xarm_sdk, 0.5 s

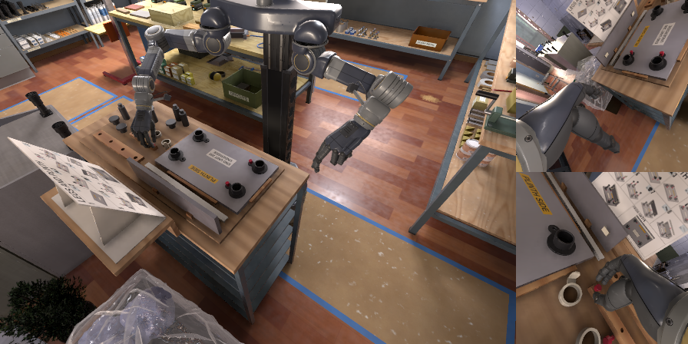R 521 -302 908, 7 2 -100, 92 38 7, 22, tips 15 29 124, 24 65 126, 7 65 125, -10 40 66, -21 39 59. L 449 440 1068, 0 0 -100, -79 62 0, 96, tips 15 12 123, 23 -106 124, 6 -106 125, -10 -40 66, -22 -39 60. Base. Camera 1001 509 1605, -57 -34 -75, -48 88 -4
right.set_servo_cartesian([520.7, -302.1, 908.2, 176.0, 0.2, 112.1])
right.set_gripper_position(193)
right.move_thumb(14.8, 28.5, 124.2)
right.move_index(23.8, 65.2, 125.6)
right.move_middle(6.7, 65.3, 125.0)
right.move_ring(-9.6, 40.0, 65.9)
right.move_little(-21.0, 39.5, 59.2)
left.set_servo_cartesian([449.3, 439.6, 1068.2, 179.8, -0.2, -128.1])
left.set_gripper_position(850)
left.move_thumb(15.1, 12.3, 123.0)
left.move_index(23.2, -105.6, 124.3)
left.move_middle(6.0, -106.2, 125.3)
left.move_ring(-9.7, -39.9, 66.1)
left.move_little(-21.6, -39.4, 59.5)
base.move(0.0, 0.0, 0.0)

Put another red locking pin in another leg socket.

right.set_servo_cartesian([520.6, -302.8, 903.1, 176.0, 0.2, 112.1])
right.set_gripper_position(0)
right.move_thumb(14.9, 35.2, 124.2)
right.move_index(23.8, 53.7, 125.7)
right.move_middle(6.7, 55.9, 125.1)
right.move_ring(-9.7, 40.0, 65.5)
right.move_little(-20.7, 39.5, 59.3)
left.move_thumb(15.1, 12.0, 123.1)
left.move_index(23.1, -105.7, 124.2)
left.move_ring(-9.8, -40.2, 66.3)
left.move_little(-20.6, -38.8, 59.2)
base.move(-0.2, 0.0, 0.0)
